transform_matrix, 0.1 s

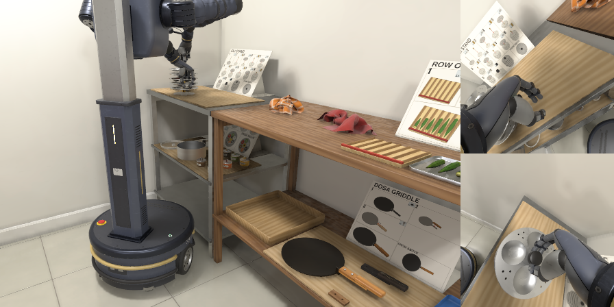R 495 -32 1029, -15 -14 -98, 72 67 -20, 27, tips 14 26 124, 24 67 125, 6 68 125, -10 42 56, -22 42 51. L 323 -128 937, 0 0 -100, -73 68 0, 22, tips 15 -28 124, 23 -65 126, 6 -65 125, -10 -40 66, -21 -39 59. Base. Camera -1332 -841 1168, 91 26 -33, 28 -96 2
right matrix: -0.683 0.715 -0.149 0.495 0.730 0.669 -0.140 -0.032 0.000 -0.204 -0.979 1.029; gripper: 0.027; thumb: 0.014 0.026 0.124; index: 0.024 0.067 0.125; middle: 0.006 0.068 0.125; ring: -0.010 0.042 0.056; little: -0.022 0.042 0.051
left matrix: -0.683 -0.731 0.003 0.323 -0.731 0.683 -0.004 -0.128 0.000 -0.005 -1.000 0.937; gripper: 0.022; thumb: 0.015 -0.028 0.124; index: 0.023 -0.065 0.126; middle: 0.006 -0.065 0.125; ring: -0.010 -0.040 0.066; little: -0.021 -0.039 0.059
base: 0.000 0.000 0.000

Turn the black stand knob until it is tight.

right matrix: -0.322 0.927 -0.193 0.497 0.947 0.316 -0.066 -0.032 0.000 -0.204 -0.979 1.029; gripper: 0.011; thumb: 0.018 0.051 0.116; index: 0.022 0.055 0.121; middle: 0.006 0.056 0.120; ring: -0.010 0.044 0.055; little: -0.021 0.042 0.051
left matrix: -0.682 -0.731 0.003 0.324 -0.731 0.682 -0.003 -0.127 0.000 -0.005 -1.000 0.937; thumb: 0.015 -0.028 0.125; index: 0.023 -0.066 0.126; middle: 0.006 -0.065 0.126
